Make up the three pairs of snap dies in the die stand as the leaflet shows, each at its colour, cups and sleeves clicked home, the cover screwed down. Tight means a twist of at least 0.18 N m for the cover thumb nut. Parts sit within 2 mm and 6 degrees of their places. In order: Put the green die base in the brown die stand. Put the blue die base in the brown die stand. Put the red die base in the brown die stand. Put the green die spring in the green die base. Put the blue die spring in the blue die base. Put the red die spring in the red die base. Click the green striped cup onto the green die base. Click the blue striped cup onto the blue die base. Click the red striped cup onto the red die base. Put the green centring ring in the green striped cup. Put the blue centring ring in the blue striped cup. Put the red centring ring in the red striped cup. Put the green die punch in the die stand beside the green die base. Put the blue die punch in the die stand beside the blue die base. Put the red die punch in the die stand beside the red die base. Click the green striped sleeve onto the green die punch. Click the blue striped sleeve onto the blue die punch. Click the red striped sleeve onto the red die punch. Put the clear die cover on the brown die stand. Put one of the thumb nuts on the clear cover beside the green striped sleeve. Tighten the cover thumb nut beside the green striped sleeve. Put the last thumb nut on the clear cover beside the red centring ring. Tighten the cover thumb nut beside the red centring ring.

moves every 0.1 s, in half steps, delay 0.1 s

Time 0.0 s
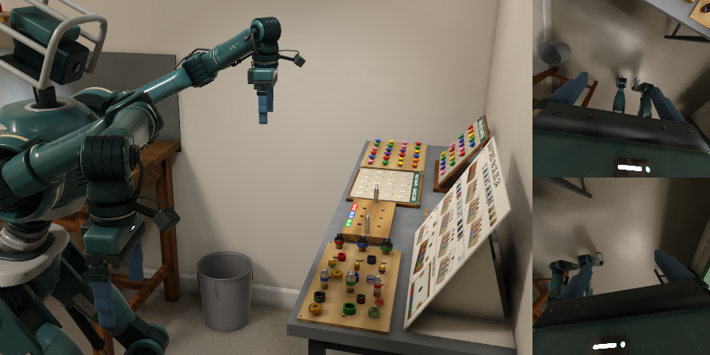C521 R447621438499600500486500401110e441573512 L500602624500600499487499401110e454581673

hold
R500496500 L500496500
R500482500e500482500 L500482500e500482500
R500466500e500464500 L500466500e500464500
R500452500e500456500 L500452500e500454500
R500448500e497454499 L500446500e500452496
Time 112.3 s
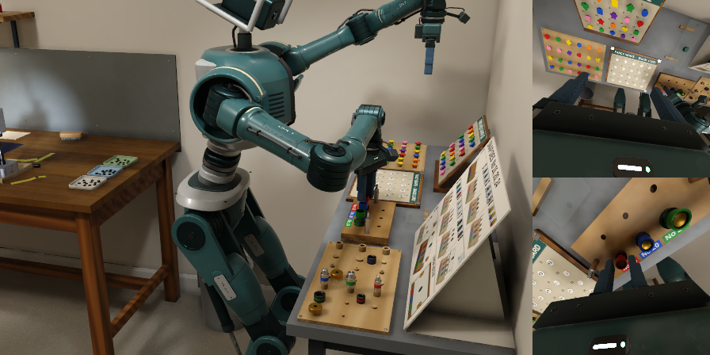C521 R565654609501600499431500428025e533608542 L615582671500600499474499404110e576560726

hold
R500480500
R500462500500500500504
R499458492
R496464480
R489472453
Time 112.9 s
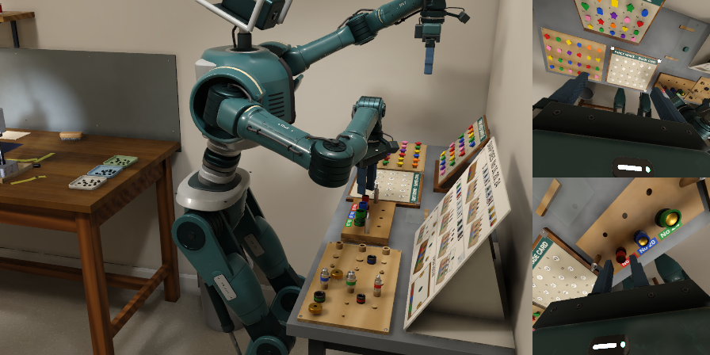C521 R565648609501600499431500428029e534605541 L615582671500600499474499404110e576560726

R484480424
R482488408
R479494401
R479498401
R479500401
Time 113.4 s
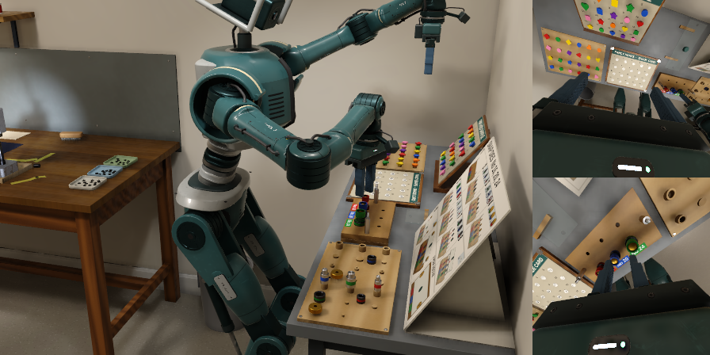C521 R561643591501600499431500428029e519601527 L615582671500600499474499404110e576560726

R478500399
R479500401500502500500
R479504401
R481504400
R480506398
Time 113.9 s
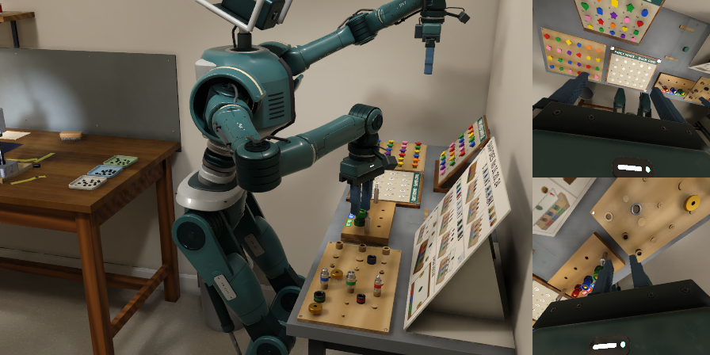C521 R554643561501600499430500429029e494597516 L615582671500600499474499404110e576560726

R480508398
R479508401
R479508401
R479512401
R481516406
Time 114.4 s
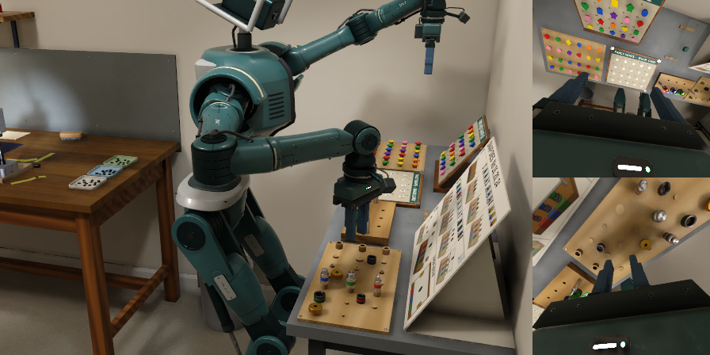C521 R548645534500600499430500428029e475593514 L615582671500600499474499404110e576560726

R484518418
R486518434
R491520458
R496520480
R500512494
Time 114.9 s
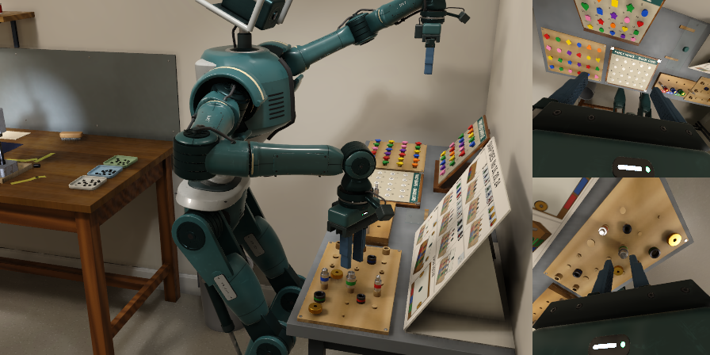C521 R543650514500600499430500428029e468591514 L615582671500600499474499404110e576560726

R499504498
hold
hold
R500510500
R500518500
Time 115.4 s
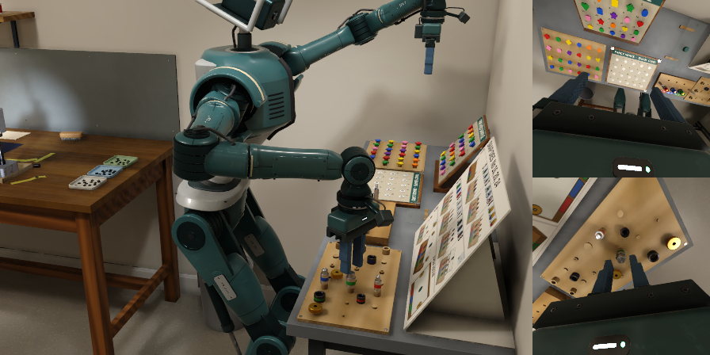C521 R543652514500600499430499428029e467591514 L615582671500600499474499404110e576560726

R501524502
R500526500
R500524500499500498500
R500518500
R500510500
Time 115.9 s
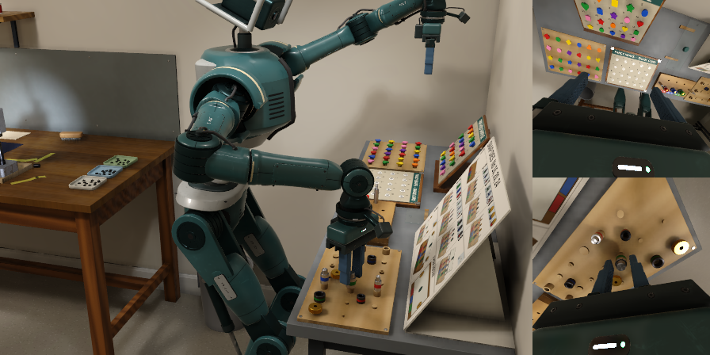C521 R543658514501600499430500428029e468592515 L615582671500600499474499404110e576560726

R500506500
hold
hold
R500500500500500500493
hold
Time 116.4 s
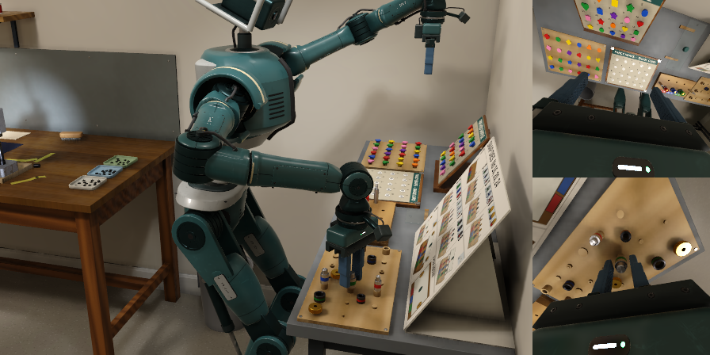C521 R543659514501600499430500428029e468592515 L615582671500600499474499404110e576560726

R500500500500500500493
R500500500500500500493
hold
R500500500500500500493
hold
R500500500500500500493
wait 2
R500478500
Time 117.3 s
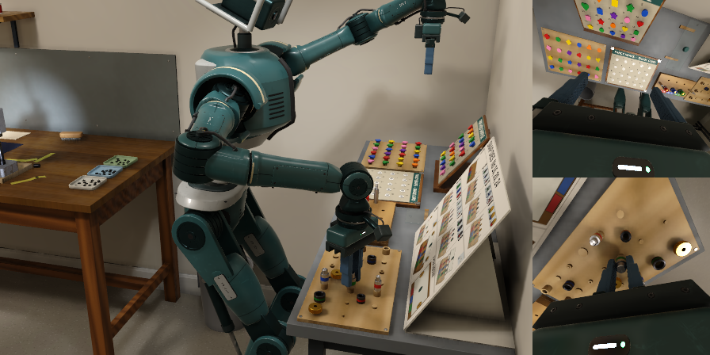C521 R543659514501600499430500428019e468592515 L615582671500600499474499404110e576560726

R501454502
R505436513
R510432529
R520438554
R530448578501500502500e542504496
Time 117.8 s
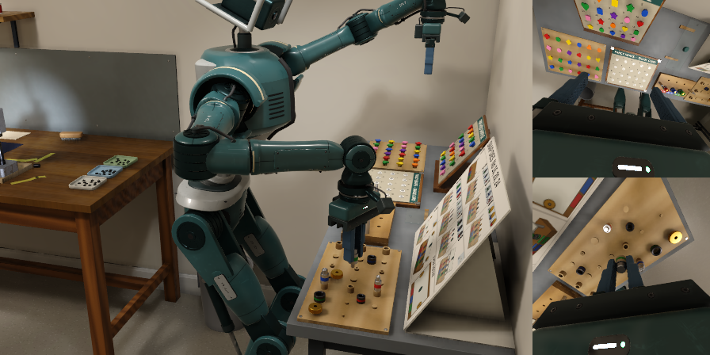C521 R544646518501600498430500429019e468591514 L615582671500600499474499404110e576560726

R536458593e558504498
R536466598
R535476600
R537482601
R538490603
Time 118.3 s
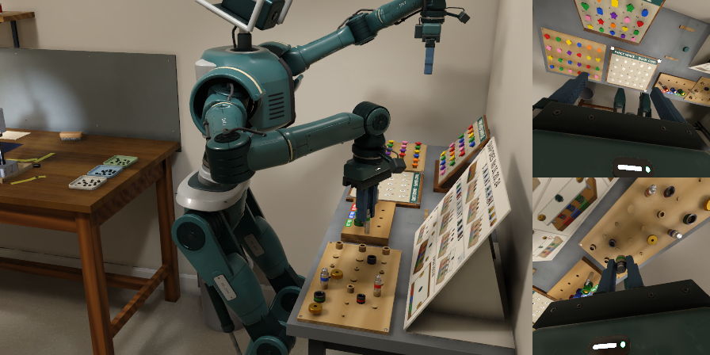C521 R554636543501600498430499429019e484593514 L615581671500600499474499404110e576560726

R537496601
R537504601
R537512601
R535528596
R532542584
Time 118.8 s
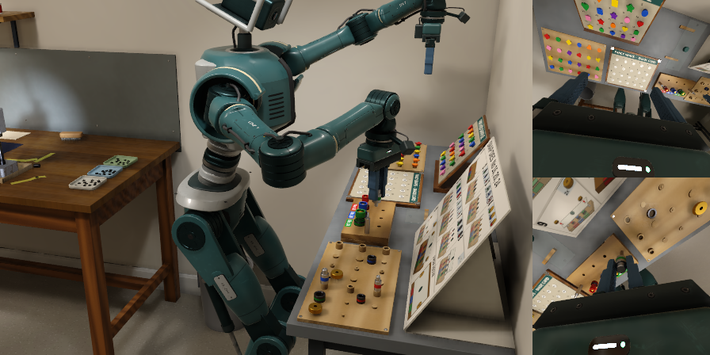C521 R566637571501600499430500429019e508597521 L615581671500600499474499404110e576560726

R522556558
R511562532e518522517
R503554512
R501536502
R500518500
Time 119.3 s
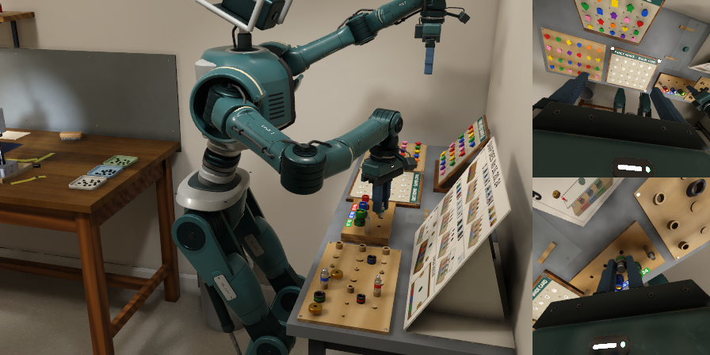C521 R570651582501600499430500429019e518603528 L615581671500600499474499404110e576560726

hold
hold
hold
R499506498
R499514498
R500514500
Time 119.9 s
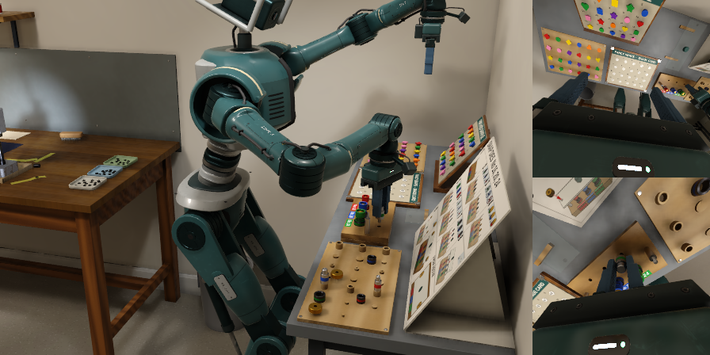C521 R570654582501600499430500429019e518604528 L615582671500600499474499404110e576560726

R500510500
R500506500
R500506500
R500510500
R500512500
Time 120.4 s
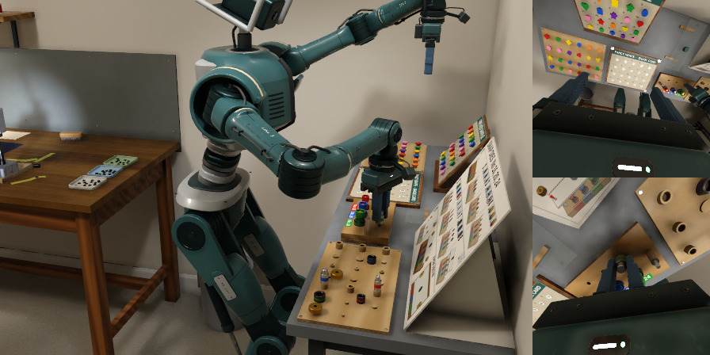C521 R570656582501600499430500429019e517606528 L615582671500600499474499404110e576560726

R500512500
R500512500
hold
hold
R500502500501500502515
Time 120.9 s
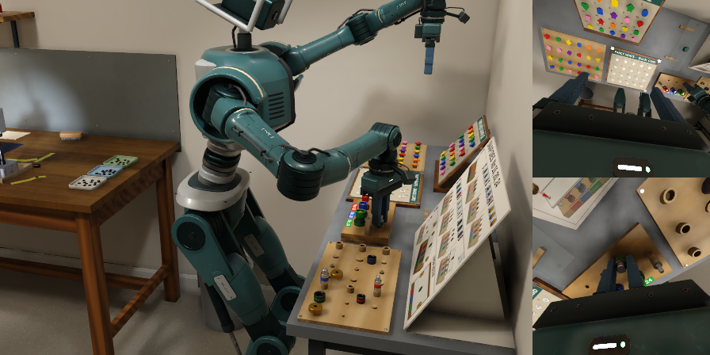C521 R570659582501600499430500429019e517607528 L615581671500600499474499404110e576560726

R500502500501500502508
R500502500500500500500
hold
hold
hold
R500478500
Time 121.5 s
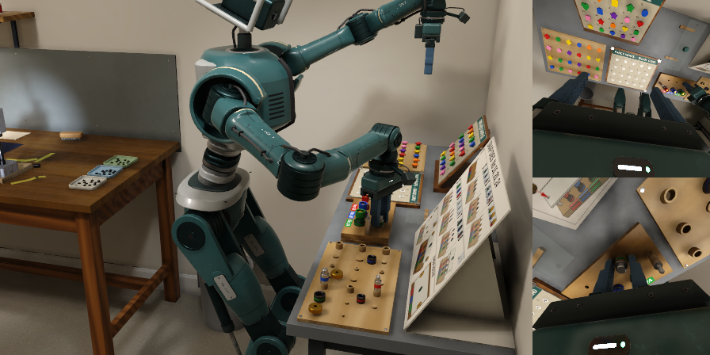C521 R570659582501600499430500429027e517607528 L615582671500600499474499404110e576560726

R499454498
R498432496
R494420490
R479428465
R465446441
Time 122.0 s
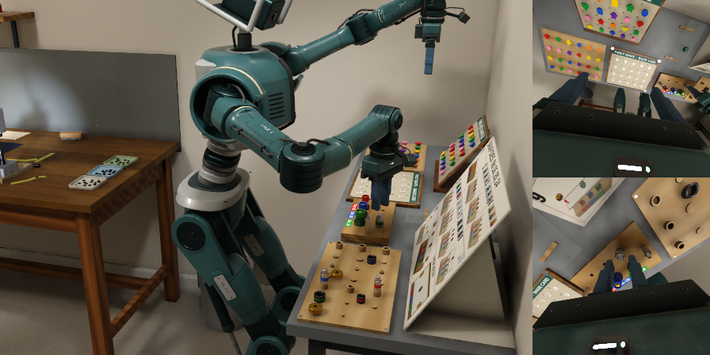C521 R569645581501600499430500429027e518601527 L615582671500600499474499404110e576560726

R455466421
R449482413
R445496408
R445504408
R445510408
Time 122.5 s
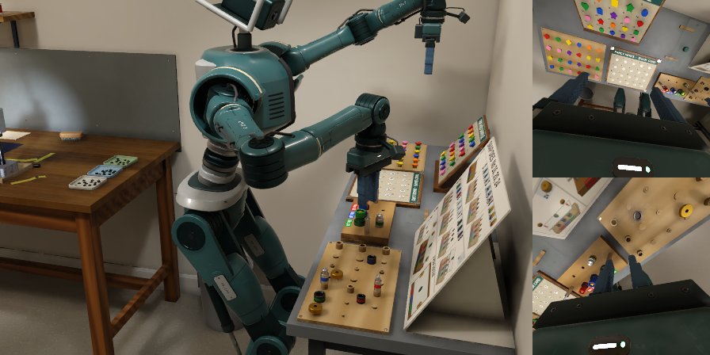C521 R556637560501600499430500429027e496596517 L615582671500600499474499404110e576560726

R448514409
R448518409
R448522409
R448526411
R450530415500498500500
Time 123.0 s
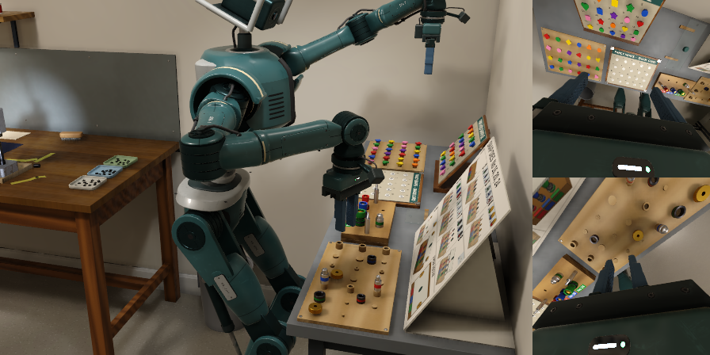C521 R541641536500600499430500429027e469590514 L615582671500600499474499404110e576560726

R456534425
R465534441
R479530463
R491524482
R497514493
